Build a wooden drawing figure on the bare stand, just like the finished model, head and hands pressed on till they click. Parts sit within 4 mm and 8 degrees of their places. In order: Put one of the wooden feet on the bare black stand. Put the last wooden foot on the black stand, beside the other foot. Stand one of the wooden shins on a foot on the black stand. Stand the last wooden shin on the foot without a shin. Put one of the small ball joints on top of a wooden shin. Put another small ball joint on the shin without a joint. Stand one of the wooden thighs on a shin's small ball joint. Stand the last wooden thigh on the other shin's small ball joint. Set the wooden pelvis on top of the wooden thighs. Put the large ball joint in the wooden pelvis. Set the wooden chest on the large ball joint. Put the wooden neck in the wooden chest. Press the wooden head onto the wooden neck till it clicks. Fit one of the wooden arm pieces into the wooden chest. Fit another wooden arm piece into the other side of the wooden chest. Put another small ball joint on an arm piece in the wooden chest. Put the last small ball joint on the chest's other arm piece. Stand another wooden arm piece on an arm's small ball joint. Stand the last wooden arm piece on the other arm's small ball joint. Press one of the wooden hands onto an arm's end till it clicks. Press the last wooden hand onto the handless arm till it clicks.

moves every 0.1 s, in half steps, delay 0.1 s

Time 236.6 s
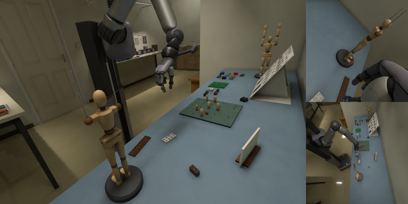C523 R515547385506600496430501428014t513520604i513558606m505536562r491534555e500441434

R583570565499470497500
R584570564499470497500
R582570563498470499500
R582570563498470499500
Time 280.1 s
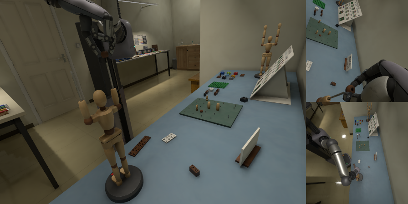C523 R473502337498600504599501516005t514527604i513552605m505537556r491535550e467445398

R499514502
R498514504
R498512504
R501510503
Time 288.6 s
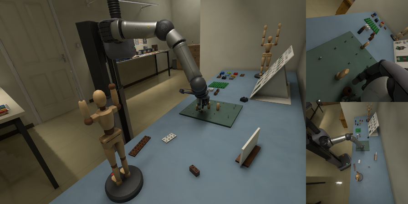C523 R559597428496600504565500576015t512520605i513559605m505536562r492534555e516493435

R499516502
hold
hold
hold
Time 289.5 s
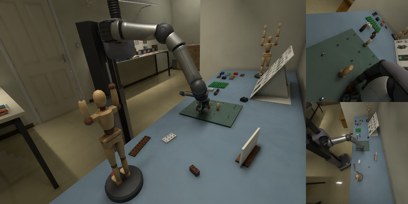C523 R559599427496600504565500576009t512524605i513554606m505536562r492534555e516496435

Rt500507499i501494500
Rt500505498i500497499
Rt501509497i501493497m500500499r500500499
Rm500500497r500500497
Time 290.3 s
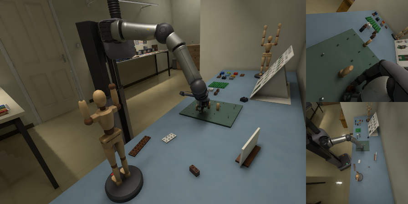C523 R559598428496600504565500576005t513526605i513551606m505537559r492534552e516495435

R499474502e505478509
R499474502m500500498r500501498e506482511
R498478504e505484509
R498486504
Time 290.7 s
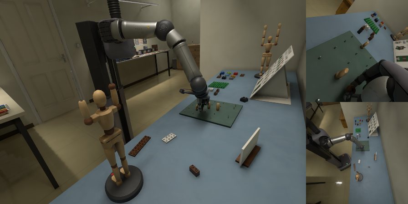C523 R559595428496600504565500576005t513526605i513551606m505537556r491535550e517491436

R499492502
hold
hold
R498492499
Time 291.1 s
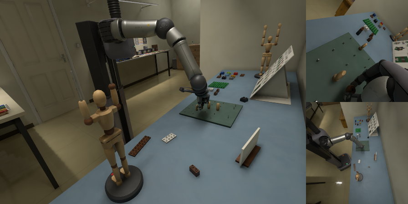C523 R559593428496600504565500576005t513526605i513551606m505537556r492535549e517490436

R496484498500504500500
R489468489500512500500
R483452480500522500500
R473432467500534500500
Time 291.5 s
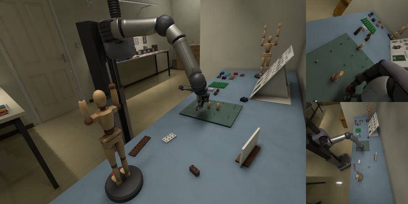C523 R558589425496600504570500571005t513526605i513551606m505537556r492535549e517485436

R466418457500544500500
R458408450500554500500e481396490
R452404443499560502500e474398494
R450402438499564502500e467400495
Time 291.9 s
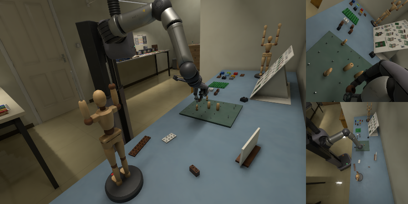C523 R551573416498600505589500545005t513526605i513551606m505537556r492535549e514466433

R451404436499564502500e462406497
R451408431500564500500e458412497
R448410428500564500500e456420501
R447414425499566502500
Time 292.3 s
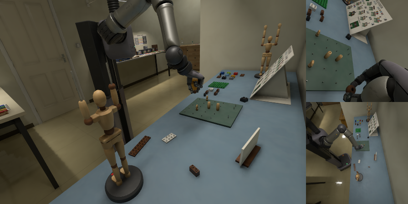C523 R542556403500600505600499506005t513526605i513551606m505537556r492535549e506450433

R446418421501566503500
R447420419499566502500
R445420418499566502500
R447420419499566502500
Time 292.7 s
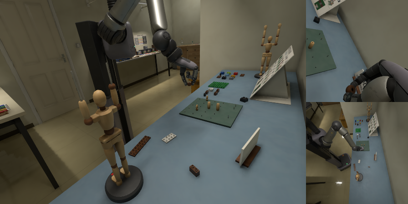C523 R531539386502600505591500460005t513526605i513551606m505537556r492535549e498438434

R447420419499566502500
R448422417499566502500
R445422418499566502500
R446426421499568502500
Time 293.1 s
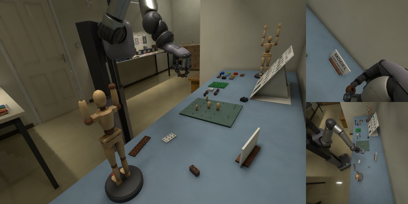C523 R523527373503600504571501429005t513526605i513551606m505537556r492535549e489430435

R445430425499568502500
R446436432497568501500
R445444440497570501500
R445452451499570502500
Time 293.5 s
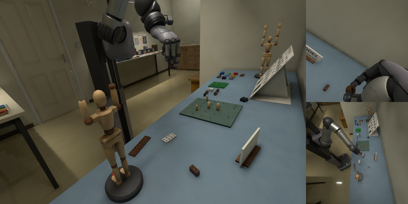C523 R512515359505600502535500406005t513526605i513551606m505537556r492535549e492431441

R444458457499570502500
R444462459499570502500
R441462460500570500500
R441462460500570500500
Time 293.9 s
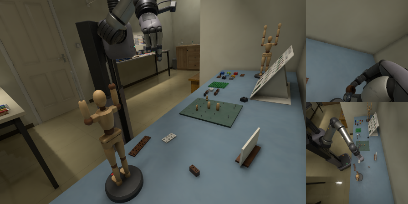C523 R502508351505600501493501400005t513526605i513551606m505537556r492535549e504442445

R440462462497570501500
R440464462497570501500e534568465
R442464463497570501500
R443466461499570502500
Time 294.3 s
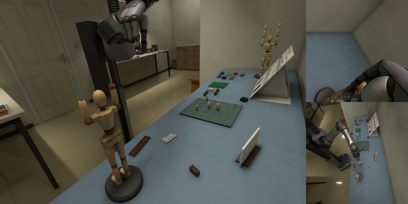C523 R492502344505600498451501413005t513526605i513551606m505537556r492535549e511454440

R443470461499570502500
R442478463499568502500
R441484464498568499500
R443490465498568499500
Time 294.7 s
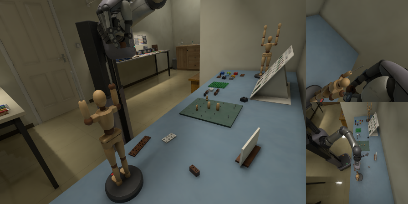C523 R482498337504600497419501441005t513526605i513551606m505537556r492535549e510461427

R443496465497568501500
R443500465499568502500e457534412
R443502465500568500500e445530409
R442500467498568499500
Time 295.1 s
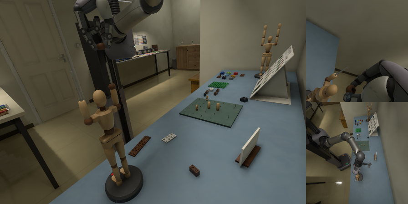C523 R472498330502600496402501480005t513526605i513551606m505537556r492535549e502466411

R444502468498568499500
R448504469497562501500
R455508472500556500500
R465512481500544500500
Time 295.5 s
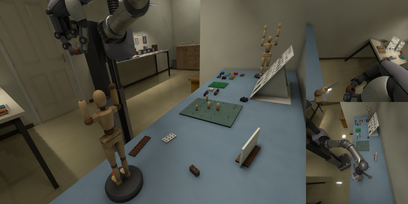C523 R462499323499600495402500520005t513526605i513551606m505537556r492535549e487469396

R473512487500532500500
R485510494498518499500
R494508500498508499500
R499504502
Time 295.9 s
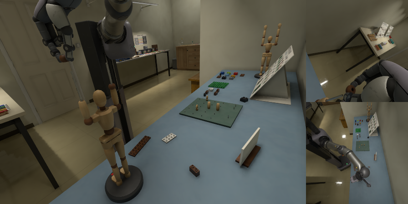C523 R458501321499600495406501535005t513526605i513551606m505537556r492535549e477470390

hold
hold
hold
hold
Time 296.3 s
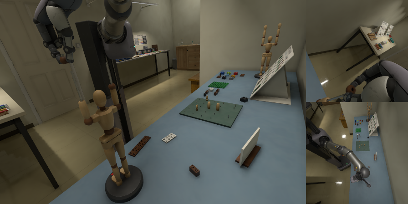C523 R458501321499600495406501535005t513526605i513551606m505537556r492535549e477470390

hold
R500498506
hold
hold
hold
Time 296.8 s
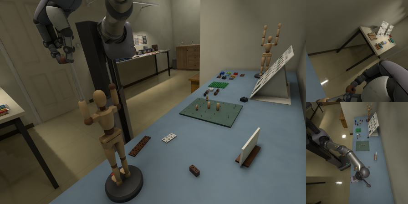C523 R458501321499600495406501535005t513526605i513551606m505537556r492535549e477470391

R503502503
R505508504
R505512504499500497500
R505516504
R503516503
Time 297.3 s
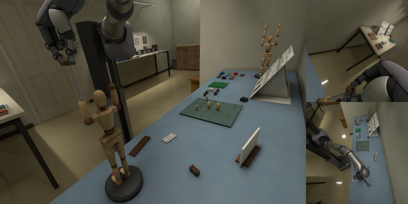C523 R459503321500600495406502535005t513526605i513551606m505537556r492535549e479471391

R501514503
R501510503
R500506504
hold
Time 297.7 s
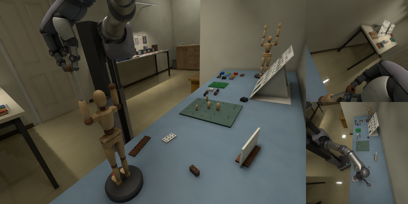C523 R460506321500600495406502535005t513526605i513551606m505537556r492535549e480472391

hold
hold
R499502502
R499508502497500501500
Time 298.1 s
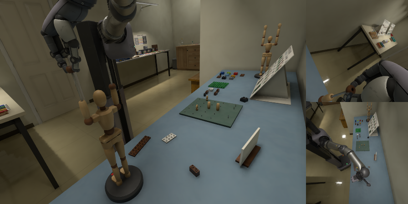C523 R460506321500600495406502535005t513526605i513551606m505537556r492535549e480472391

R500522504492500503500
R502534505485500505500
R503548508477502508500e562536533
R501554507474502511500
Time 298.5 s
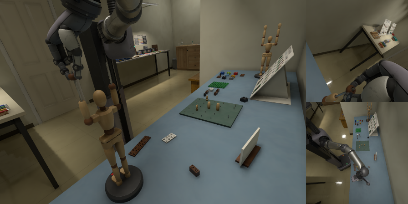C523 R460514321497599484406503535005t513526605i513551606m505537556r492535549e487475395

R500554506476500510500
R500546504484500506500
R498530504
R498516504
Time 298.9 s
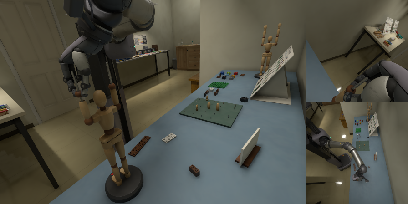C523 R460521321493597476406502535005t513526605i513551606m505537556r492535549e494481400

hold
hold
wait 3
R499500502t500505499i501494498
Rt500502500i500498500
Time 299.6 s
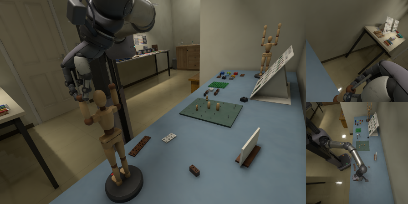C523 R460522321493597476406502535005t513526605i513551606m505537556r492535549e494482400

Rt500499500i500501500
Rt500498500i500503500
Rt500497500i500503500
Rt500496500i499504500
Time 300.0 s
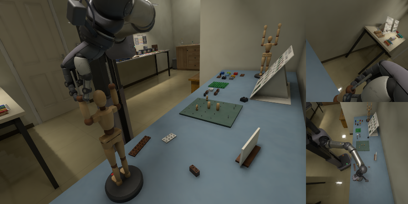C523 R460522321493597476406502535008t512524605i513553606m505537556r492535549e494482400

Rt500496500i499506500m500500502r500499503
Rm500501503r500499504
Ri500502499m500500504r500499505
R501498503m500501503
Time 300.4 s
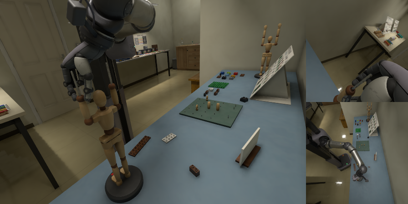C523 R460522321493597476406502535015t512520605i512559606m505537558r492534552e494482400

Rm500500502r500500502
Rm500500502r500500501
Rr500500501
R500494504
R501488509m500500501
R499478517500498500500m500500501
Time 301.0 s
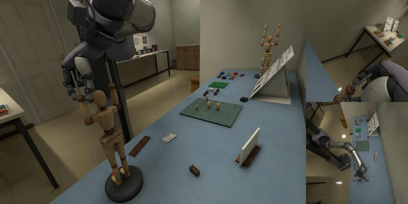C523 R460522322493597476406502535015t512520605i512559605m506537561r492534555e495482400

R496470524500496500500
R488460538500492500500
R485456552500486500500e543480548
R487464566500476500500e553482564
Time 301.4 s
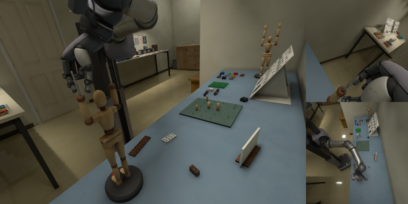C523 R459516326494597475405503532015t512520605i512559605m506537562r492534555e500478406

R493474573502468501500
R496486555502474501500e535466556
R499494528e511452531
R499500508e493444510
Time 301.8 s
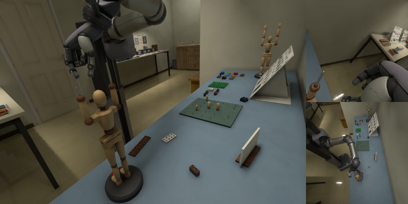C523 R458512337498597475401503516015t512520605i512559605m506537562r492534555e507472416

R502502505502496501500e490442509
R518508529502478501500e504440541
R538516559502458501500
R558528579502442501500
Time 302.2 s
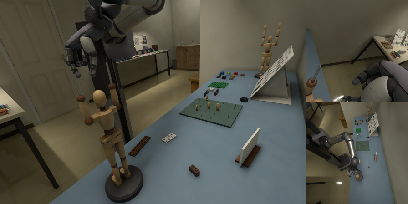C523 R459513339500597476400502508015t512520605i512559605m506537562r492534555e508462423

R569536583502436501500
R574542581504432502500
R577544580504432502500
R577544580504432502500
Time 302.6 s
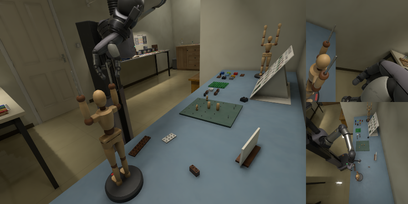C523 R474521356510597479407501463015t512520605i512559605m506537562r492534555e512455443

R579542581504432500500
R579542581504432500500e472448562
R580544579502430501500e464444544
R578544578502430501500
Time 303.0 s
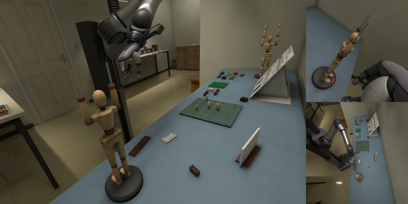C523 R487529369515598486427502431015t512520605i512559605m506537562r492534555e507446455

R580542579502432501500
R580542579502432501500
R580542577502432501500
R582540574502430501500
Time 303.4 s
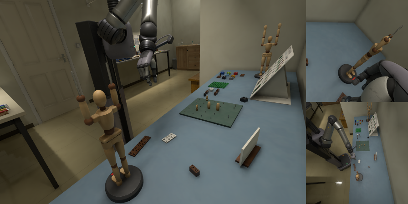C523 R501537383518598494463501407015t512520605i512559605m506537562r492534555e499436453

R583540570502430501500
R580540566502432501500
R580538562500432500500
R578538557500432500500
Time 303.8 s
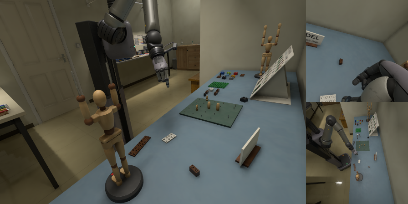C523 R516545396517599502506501400015t512520605i512559605m506537562r492534555e497434446

R577538554500432500500
R575540553502432501500
R577540554500432500500
R575540553500432500500
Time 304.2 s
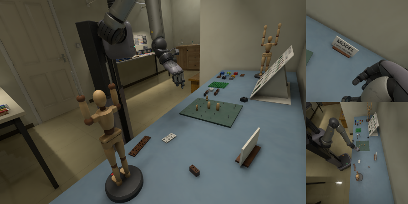C523 R530552406513599508547501412015t512520605i512559605m506537562r492534555e500439438

R575540553500432500500
R576540552499432502500
R576540552497432501500
R576540552497432501500
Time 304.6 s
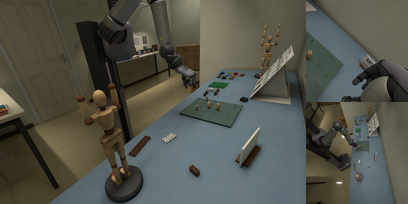C523 R544559416508599512580501440015t512520605i512559605m506537562r492534555e504446432

R575540553498432499500
R573540553498430499500
R574542551498430499500
R569548547497432501500
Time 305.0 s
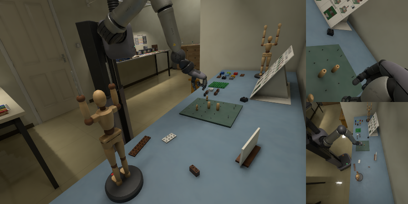C523 R558566426503599513598500479015t512520605i512559605m506537562r492534555e506456424

R565556542496436500500
R551566533496442498500
R540570523496452498500
R526568506496464498500
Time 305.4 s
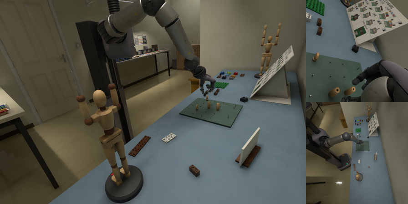C523 R570577436498599512598500519015t512520605i512559605m506537562r492534555e505477411

R515560495496476498500
R502546490497488501500
R496530494
R496516498500498500500
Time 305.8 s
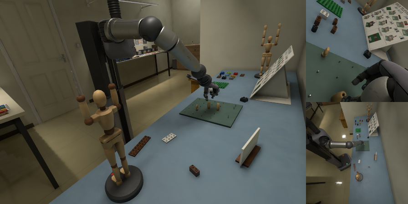C523 R573586436497599510594500534015t512520605i512559605m506537562r492534555e500493406

hold
hold
hold
hold
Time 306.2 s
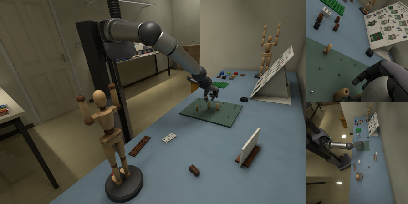C523 R573588436497599510594500534015t512520605i512559605m506537562r492534555e500495406

hold
hold
hold
R497498501
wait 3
Re495506496
Re489516491
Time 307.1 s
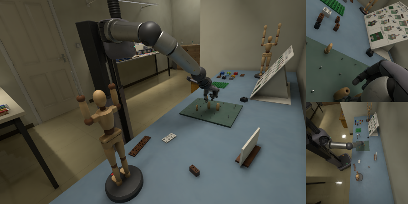C523 R573588436497599510594500534015t512520605i512559605m506537562r492534555e499495405

Re483522489
Re478530486
Re475536487
Re473540487
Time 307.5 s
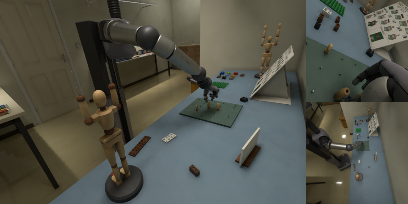C523 R572588436496599510594500534015t512520605i512559605m506537562r492534555e496500403

R500498500e470544489
Re471544492
Re471546496
R498498499498500499500
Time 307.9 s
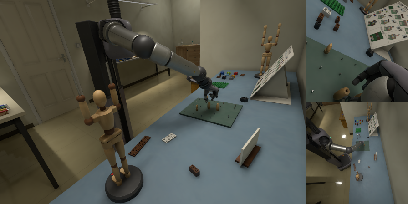C523 R572588436496599511594500534015t512520605i512559605m506537562r492534555e491508402

hold
hold
hold
R499502502
R498508504e498510504
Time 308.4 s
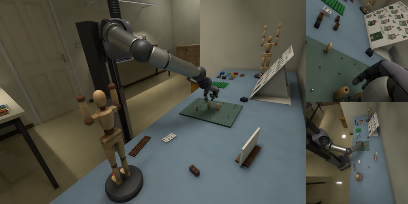C523 R572588436497599510594500534015t512520605i512559605m506537562r492534555e490509402

R498516506e500516506
R497524507
R497526507
R498526504
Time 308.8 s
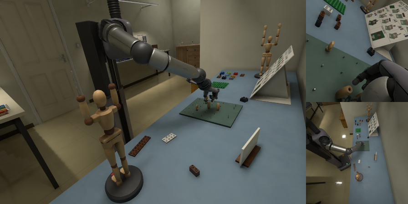C523 R572591436497599510594500534015t512520605i512559605m506537562r492534555e490512403

R498520504
R498514504
R499506502
hold
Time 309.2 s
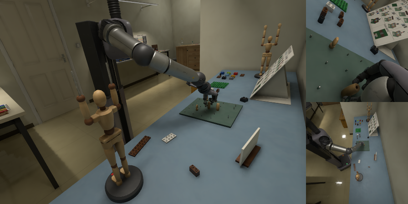C523 R572595437497599510594500534015t512520605i512559605m506537562r492534555e491514404

hold
hold
Rt500507499i500496500
hold
Rt500506500
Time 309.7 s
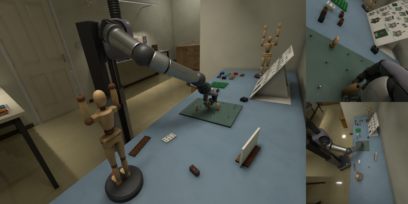C523 R572595437497599510594500534008t512525604i512556605m506537562r492534555e491514405

Rt500504500i500496500
Rt500503500i500496500
Rt500504500
Rt500502500i500499500
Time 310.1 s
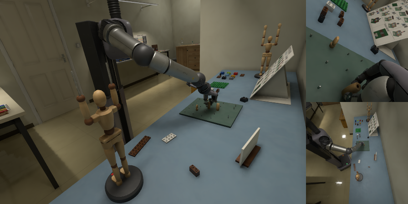C523 R572595437497599510594500534005t512528605i513553605m506537562r492534555e491514404

Rt501505499i501496499m500500499r500500498
R499496502m500500497
R499494502t501506498i501494498r500500497
R499486502m500500497
R499476502m500500497r500500498
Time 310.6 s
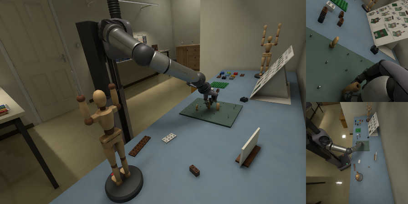C523 R572594436497599510594500534004t513528605i513553605m506537559r492534553e490513404

R499472502r500501498
R499474502
R498482504
hold
